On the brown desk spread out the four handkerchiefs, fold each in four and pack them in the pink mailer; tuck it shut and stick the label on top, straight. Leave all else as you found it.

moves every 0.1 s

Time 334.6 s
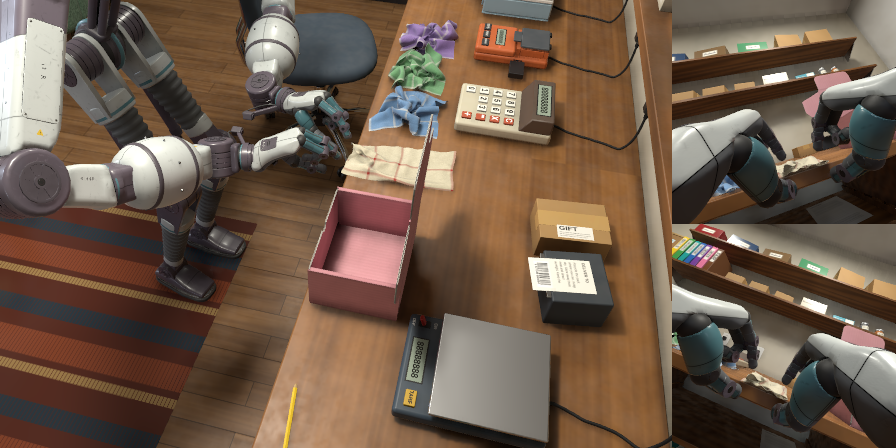C548 R494742512583555504555418485021t521529653i522587655m509554593e365686436 L499744531562551440445582514022t521472654i522413655m509446593e459715681

R500500500
L500501500
hold
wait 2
R504500499t500498500i500502500 L503500499t500501500i500498500
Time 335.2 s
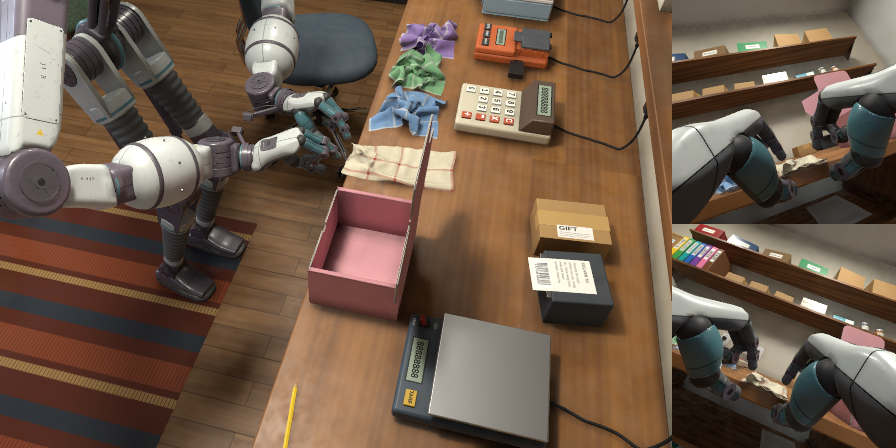C548 R494742512583555504555418485022t521529653i522587655m509554593e365686436 L499744531561551440445582514022t521472654i522413655m509446593e459715681

R509501499t500496500i499504500 L506500498t500504500i499496500
R514501499 L510501497
R516502499 L513502497
R516503498 L513503496500500501500
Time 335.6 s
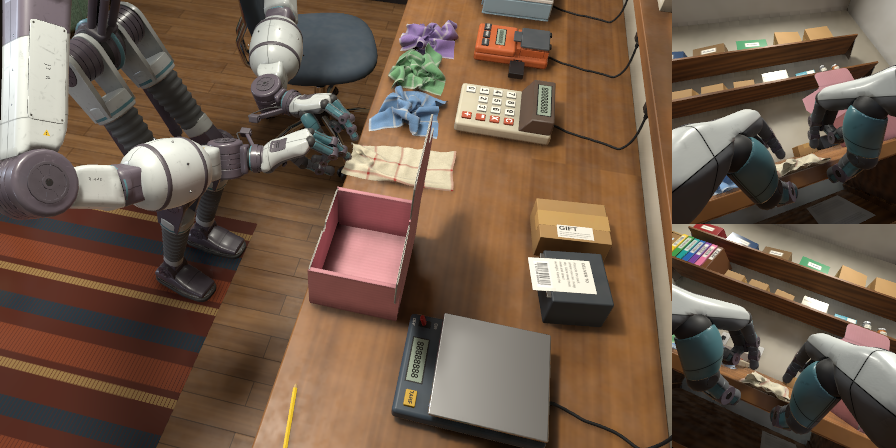C548 R500743512583555504555418485027t521525653i522591655m509554593e368687437 L504745530561551440445582514027t521475654i522409655m509446593e460715680

R514504498 L512503496
R512505497e510501501 L511505497
R511507497500499501500 L511507498501500500500
R509507498 L508507498
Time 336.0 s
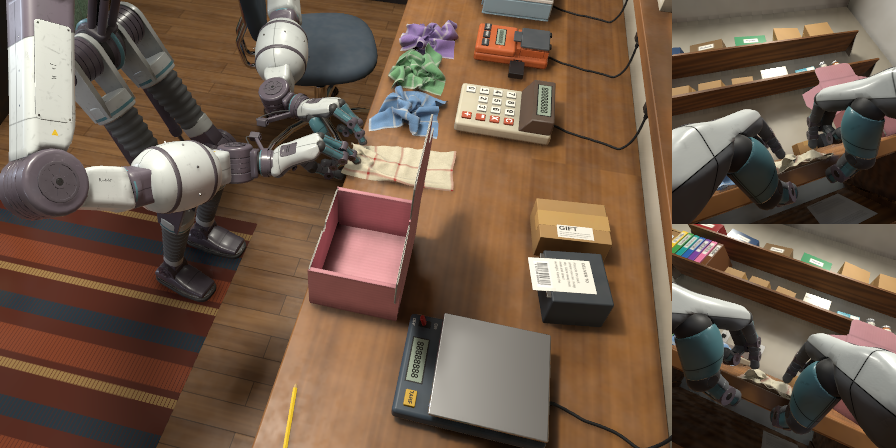C548 R505745511583556505556418485027t521525653i522591655m509554593e372688438 L508747528561552440444582515028t521475654i522409655m509446593e462715678

R505507499 L505506498
R502504500 L502504499
L501502500
hold
hold
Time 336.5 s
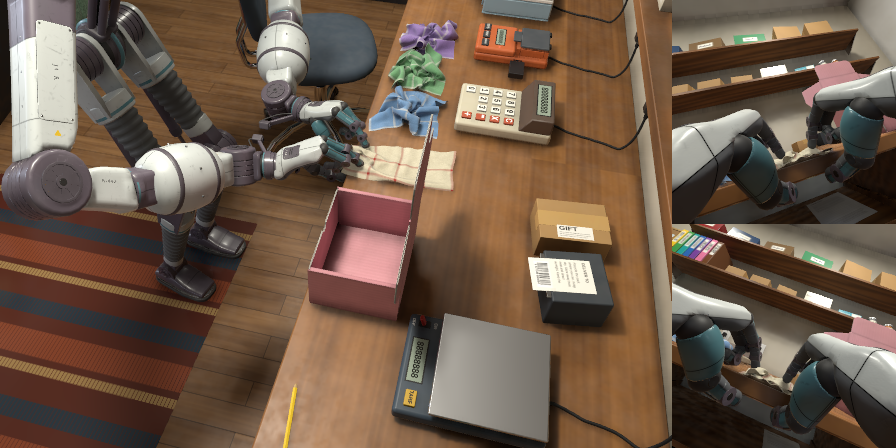C548 R506747510583556505556418485027t521525653i522591655m509554593e373689439 L509749528561552440444582515028t521475654i522409655m509446593e462716677

R500501500
R500502500 L500501500
R500503500 L500503500
R500504500 L500504500
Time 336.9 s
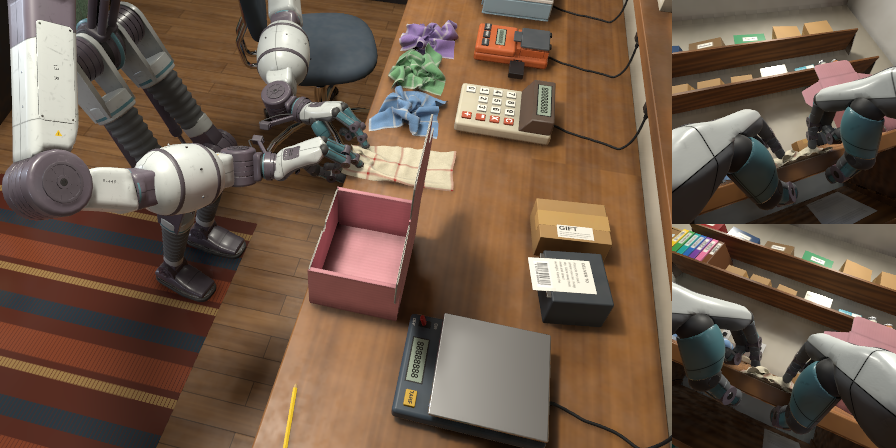C548 R506748510583556505556418485027t521525653i522591655m509554593e373689439 L509749528561552440444582515028t521475654i522409655m509446593e462716677

R500505500 L500504500
R500504500 L500504500
R500504500 L500505500
R500504500 L500505500
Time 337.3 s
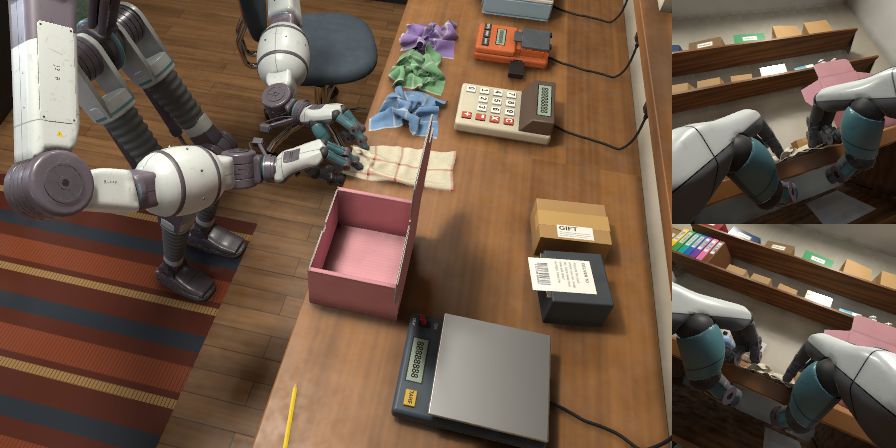C548 R506749510583556505556418485027t521525653i522591655m509554593e373690439 L509751528561552440444582515028t521475654i522409655m509446593e461716676

R499504500 L500504500
R500500500 L500500500
hold
Li500502500
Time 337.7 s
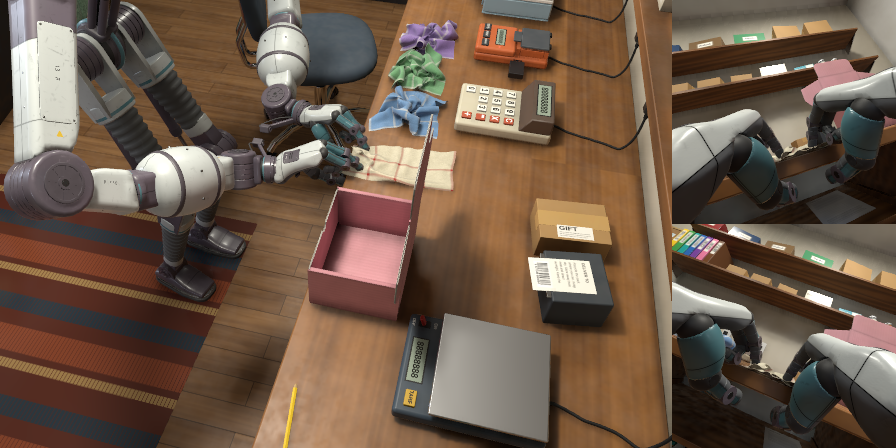C548 R506750510583556505556418485027t521525653i522592655m509554593e373690440 L509751528561552440444582515028t521475654i522408655m509446593e461716676

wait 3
Li500502499
R500501500
R500503500
R500504500
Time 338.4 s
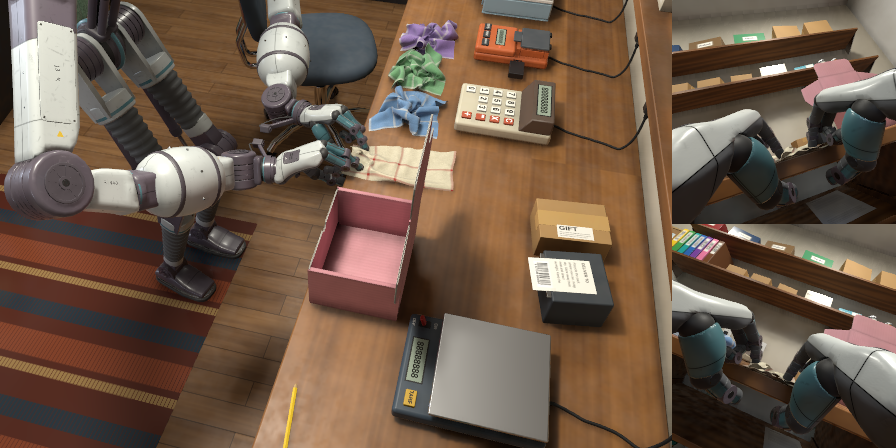C548 R506750510583556505556418485028t521525653i521593655m509554593e373690440 L509751528561552440444582515028t521476654i522409654m509446593e461716676

R500500500 L500500500
hold
Ri500497499 Li500501500
hold
R500500500
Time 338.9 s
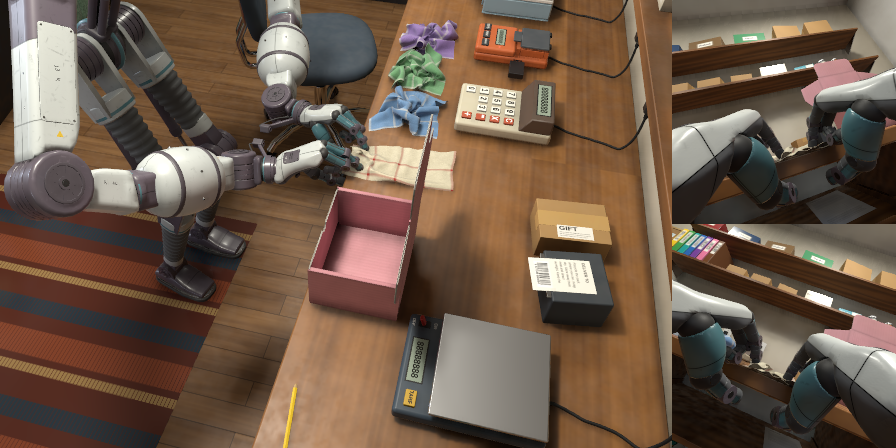C548 R506750510583556505556418485028t521525653i522592654m509554592e373690440 L509751528561552440444582515028t521476654i522409654m509446593e461716676

Ri500498500 Li500501501
R499500500t500499500
R496500501 L496500501
R492500502 L492500502i500501500
R490500502 L490501502
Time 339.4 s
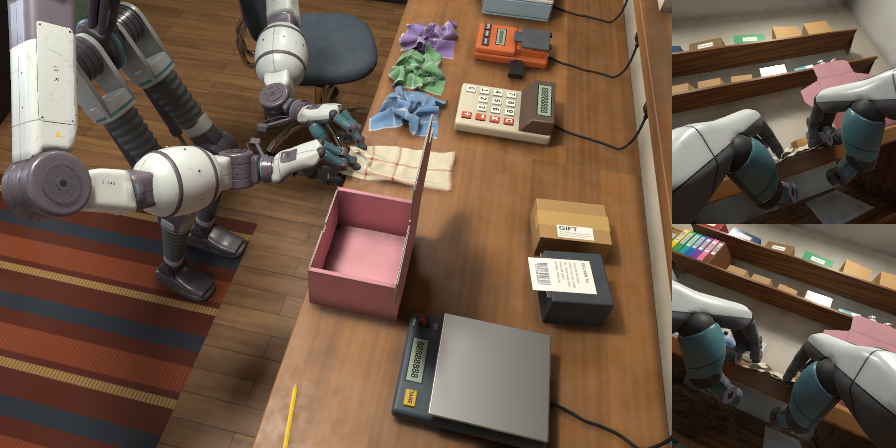C548 R504750511583556505556418485028t521524653i522592655m509554592e372690440 L507751528561552440444582515028t521476654i522409655m509446593e460717677

R490500502 L491501502i500501499
R491501502 L491500502
R492501502t500502500i500498500 L492500502t500497500i500505500
R495499501t500506500i501495500 L495499501t500494500
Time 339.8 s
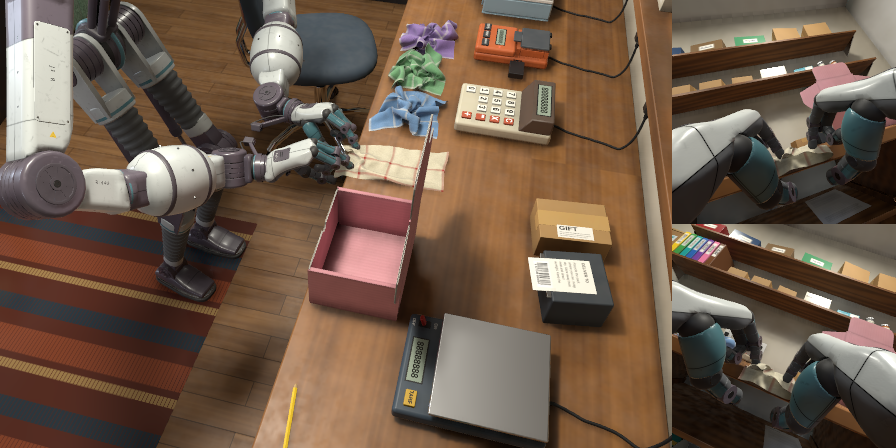C548 R500750512583556505556418485027t521525653i522591655m509554592e369690439 L503751529561552440444582515026t521474654i522409655m509446593e458717678

R499498500 L499498500t500494500i501505500
R502498500t500505500i501494500 L501498500t500494500i501508500
R502498500t500504500i500495500 L502498500t500495500
R502498500t500504500i500495500 L502498500t500495500i501507500
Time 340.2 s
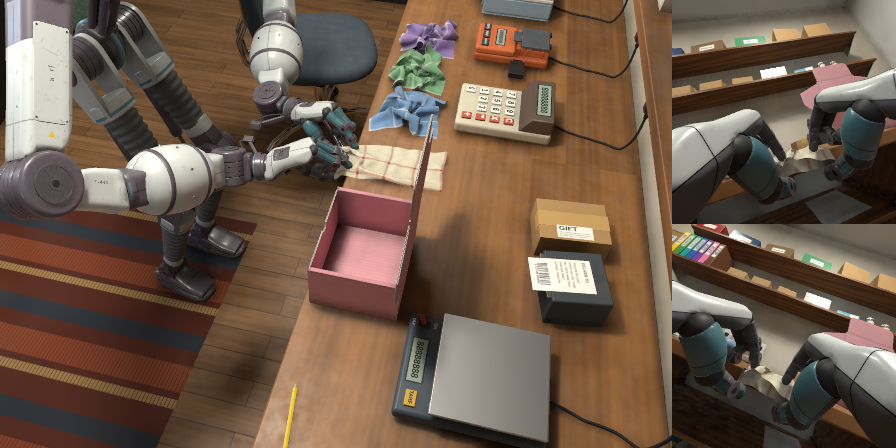C548 R501749512583556505556418485018t521532653i522586655m509554592e369690439 L504750529561552440444582515016t522467654i523415656m509446593e458717678

R502498500t500504500i501494500 L502498499t500495499i501509499
R503498500t500504500i501494500 L502498499t500495499i501509499
R502498499t500504500i501494500 L502498499t500496500i501508500
R502498499t500505500i501493500 L503499500i501506500
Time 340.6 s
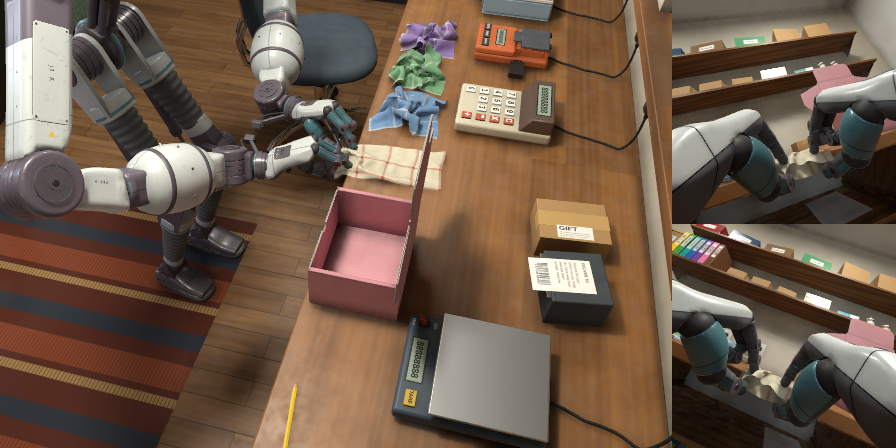C548 R501748512583556505556418485010t522537653i523581655m509554592e369689439 L504749529561552440444582515006t522461653i524423656m509446593e459717678

R502498499t500504500i501493500 L503499499t500497500i501507499
R503498499t500505500i501492500 L503499499t500496500i501508499
R503498499t500505500i501492499 L503499499t499495500
Rt500505500i501491499 L502499499i500501500
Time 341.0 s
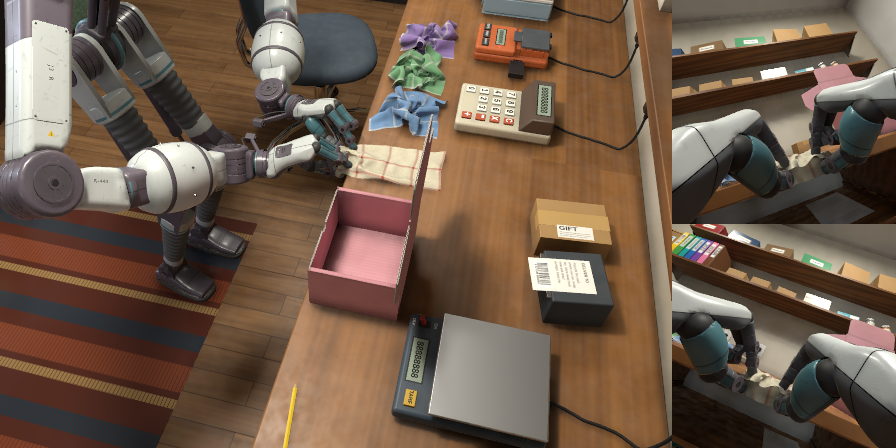C548 R502746511583556505556418486001t522543653i524574656m509554592e369689439 L505748529561552440445582515000t521457653i524429655m509446593e459716678

R502499500t500505500i501492499 L502499499t500495500
R502499500t499505500i500497499 L503499499t500495500
R503499499t500505500i500499499 L503498499t500495500
R503499499t500505499 L502497499t500495500
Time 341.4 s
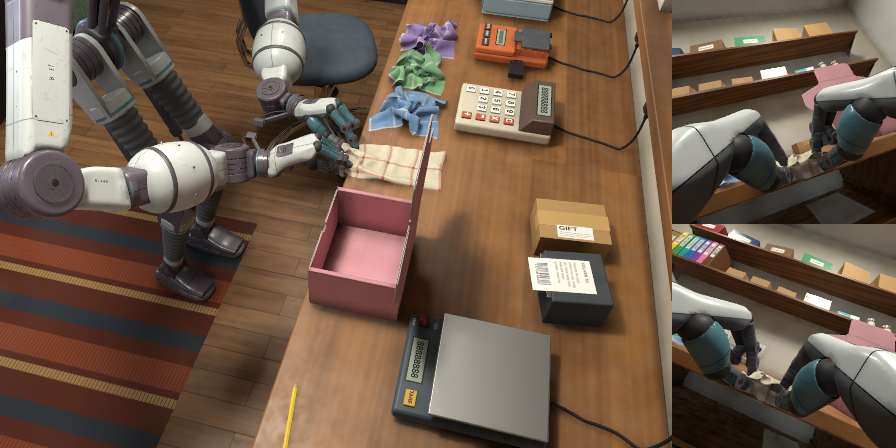C548 R503746511583556505556418485000t522548654i524571655m509554592e369689438 L506747529561552440444582515000t521451653i524428655m509446593e460716678

R502498500t500506500 L501497499t500495500
R501498500 Lt500495500
Rt500505500 Lt500496499i500505499
Rt500505498i501495499 Lt501491496i502512496m500500497
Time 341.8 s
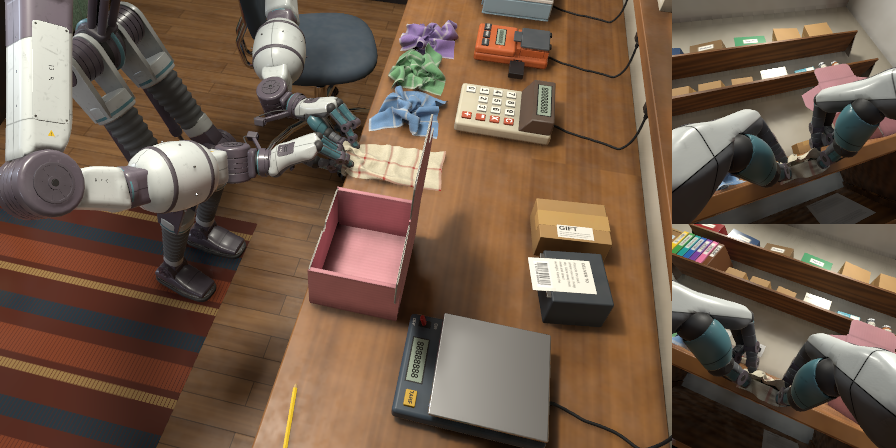C548 R503745511583556505556418485000t522552654i524572655m509554592e370689438 L506746529561552440444582515000t521448654i524428655m509446593e460716678

Rt501510496i502489497m500500497 L501500500t502485494i503518494m500501496
Rt502516494i503482494m500499496 Lt502483494i503518494m500500496
Rt502518493i503482493m500500496 Lt501483494m500500496
Rm500500496 Lm500500496
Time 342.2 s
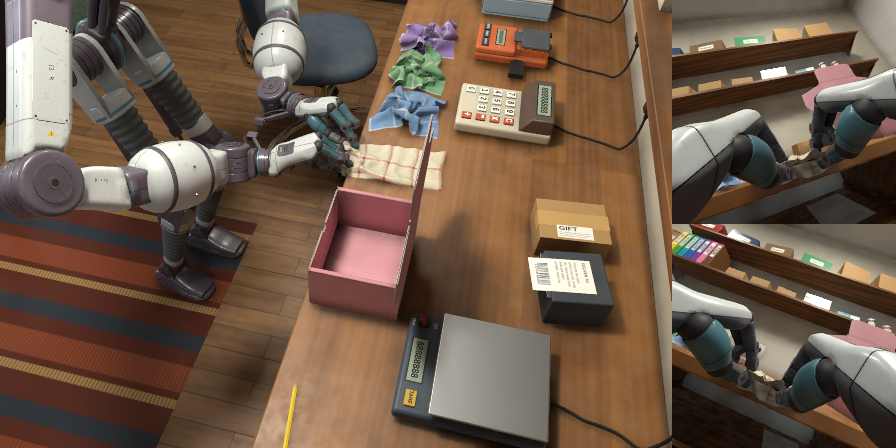C548 R503745511583556505556418485000t522552654i525571655m509554588e370689438 L506746529561552440444582515000t522448654i524430655m509446587e460716678

Rm500500496 Lm500500496
Ri502483494m500500496 Lm500500496
Rm500500496 Lm500500496
Rt501515494i502485494m500500498 Lt501485494i502515494m500500499
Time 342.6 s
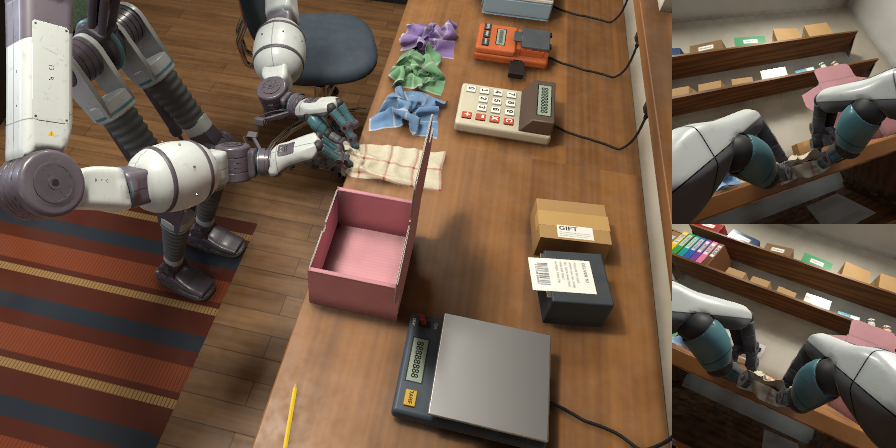C548 R503745511583556505556418485000t522552653i524571655m509554583e370689438 L506746529561552440444582515000t522448654i524430655m509446582e460716678

Rt501505497i502493497m500500503 Lt500495497i501507497m500500503
Rt500493499i500502499m500500507 Lt500507499i500498499m500500509
Rt500489500i499505500m500500505 Lt499511500i499495500
Rt499489501i498506501m500500506 Lt499511501i499494501m500500506
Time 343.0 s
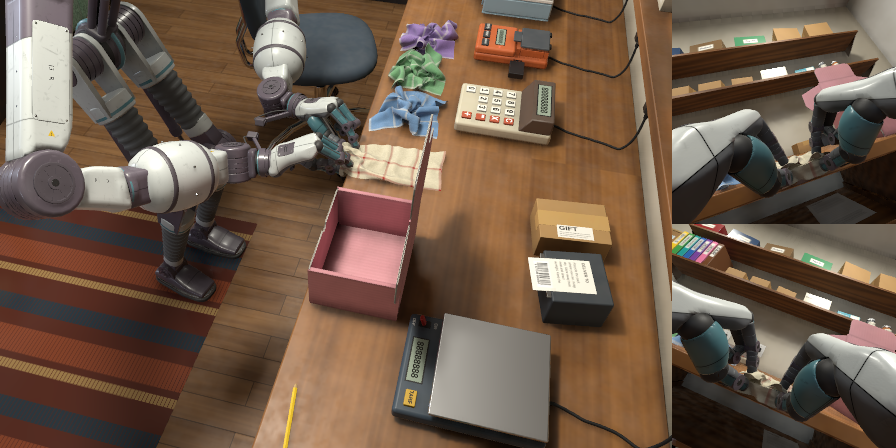C548 R503745511583556505556418485000t522544653i524574654m509554589e370689438 L506747529561552440444582515000t521456653i524427655m509446590e460716678

Rt500494501i499504501m500500503 Lt500506501
Rt500499500i500501500m500500503 Li500499500m500500502
hold
Lt500499500
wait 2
R498500501t500496500i499504500 L497500500t500503500i499497500
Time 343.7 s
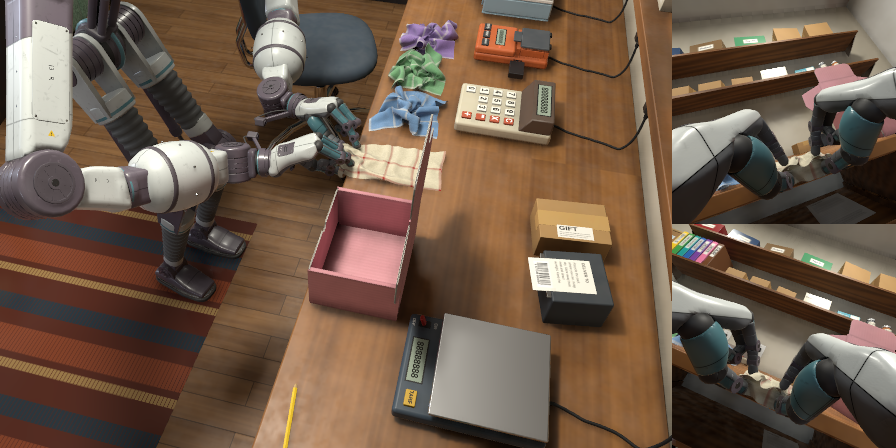C548 R503745511583556505556418485004t521541653i524576655m509554593e370689438 L506746529561552440444582515004t521459654i524424655m509446593e460716678

R495500502t500492500i499507500e500499499 L495500501t500507500i499493500
R490500503t500490500i499510500e498498499 L490500502t500510500i499490500e499499502
R487500503500501499500t500489500i499511500e494499499 L486500503t500511500i499489500
R486500504t500490500i499510500 L485499503t500511500i499490500
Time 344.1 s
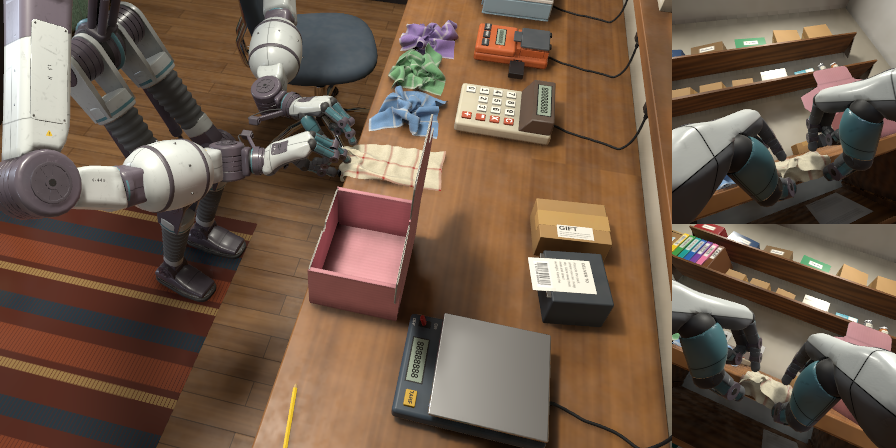C548 R499745512583555505555418485022t521529653i522588655m509554593e368688438 L502746530561552440444582515021t521471654i523413655m509446593e459716679

R486501504 L486500503
R490499503500500502500 L489499502500500501500
R493500502500500504500 L492500502500500503500
R496500501501500505500 L495500501501500505500
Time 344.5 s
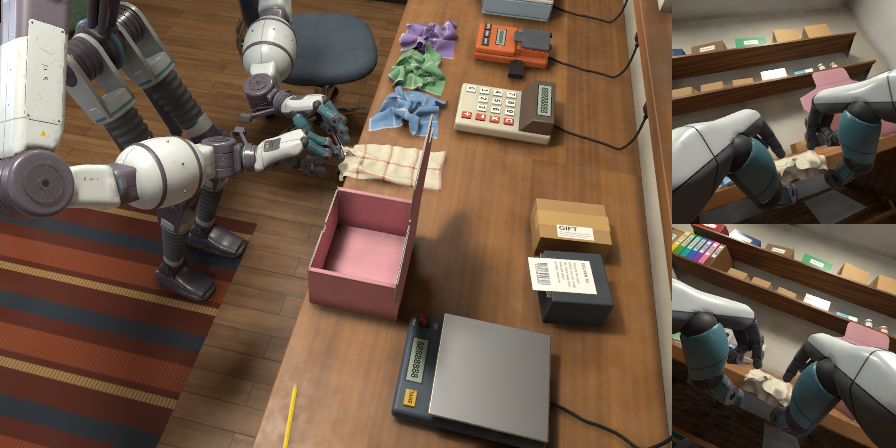C548 R495745514581558505558420485029t521524653i522592655m509554593e365688438 L497746531559554441442580515029t521476654i522408655m509446593e456717680

R496500501502500505500 L496501501502500506500
R497499501502500505500 L497500501502500506500
R498500500501500506500 L497500501501500505500
R499500500501500505500 L499500500501500505500
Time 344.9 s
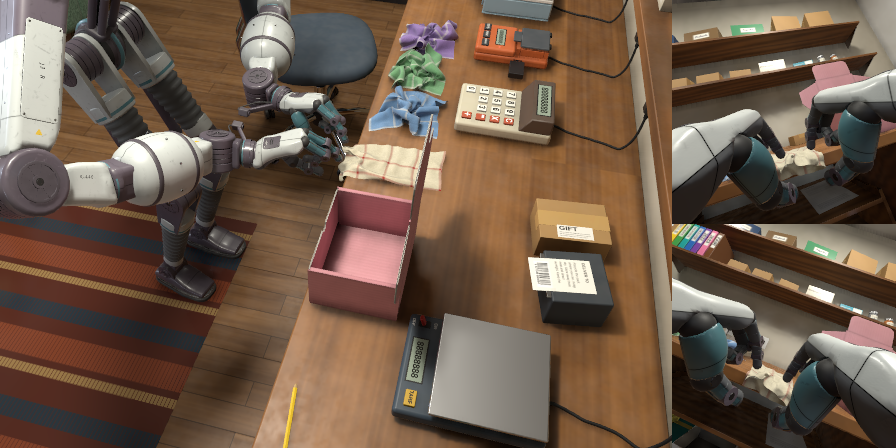C548 R494745514576564506564425483029t521524653i522592655m509554593e364686436 L496747531555560442436575517029t521476654i522408655m509446593e456716682

R500500500501500504500 L500500500501500505500
R501500500501500503500 L501499500
R502500499 L501500500
hold
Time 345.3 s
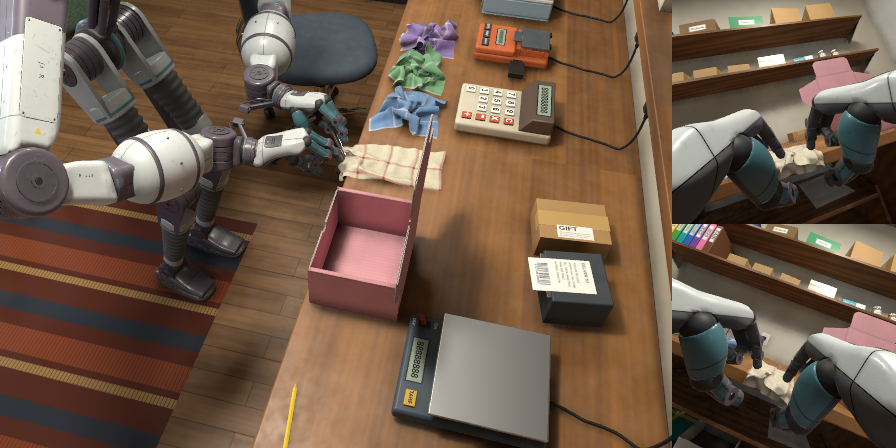C548 R494746514574567507567428482029t521524653i522592655m509554593e365685436 L496747531553563442433572517029t521476654i522408655m509446593e456716682

L501500500
hold
hold
R503499499 L503500499
R506498499 L506500499
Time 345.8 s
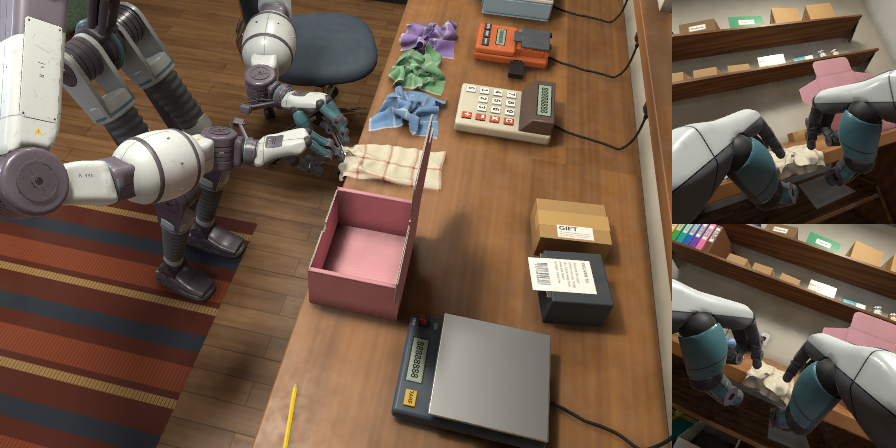C548 R495745514574567507567428482029t521524653i522592655m509554593e365685436 L497746531553562442433572517029t521476654i522408655m509446593e456716682

R510498498500500501500 L509500498500500501500
R512499497e509498498 L511500497
R513500496e510498499 L513500497
R512502497500499500500 L512501497
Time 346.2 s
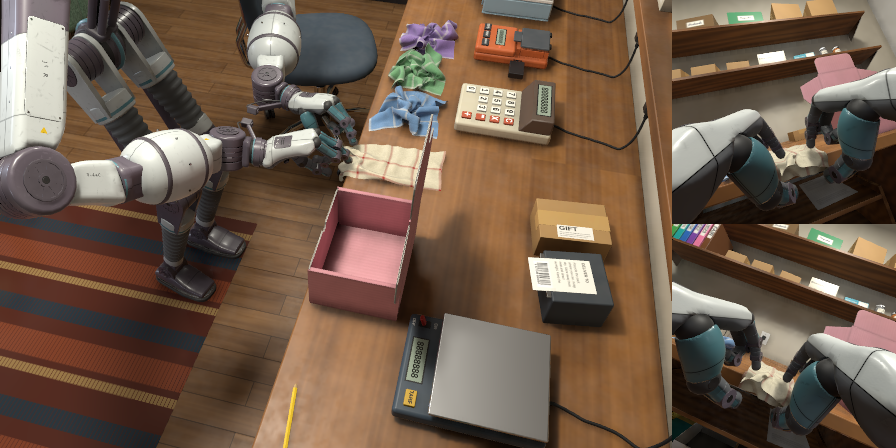C548 R500745512574567507567428482029t521524653i522592655m509554593e368684435 L502747530552563442433572517029t521476654i522408655m509446593e458716681

R508504498 L509503498
R505505499 L505505499
hold
hold
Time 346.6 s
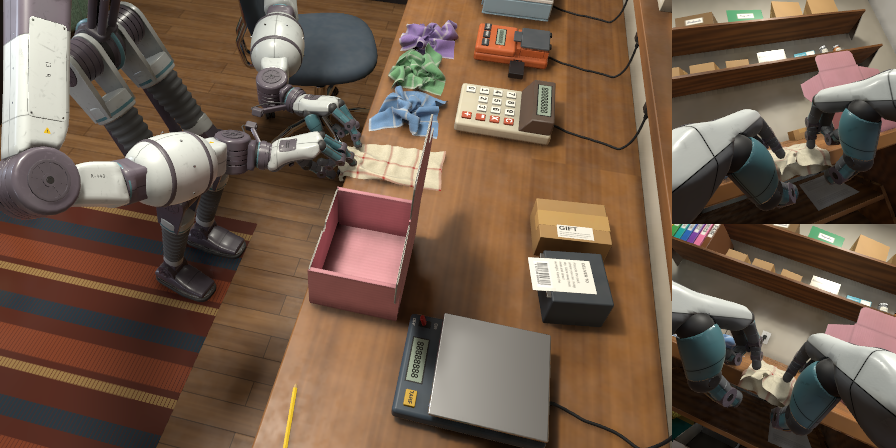C548 R502746512574567508567428483029t521524653i522592655m509554593e370685436 L504748529552563442433572517029t521476654i522408655m509446593e459715680

L500500500
R500500500
hold
R500502500 L500501500
R500503500 L500503500
R500504500 L500504500
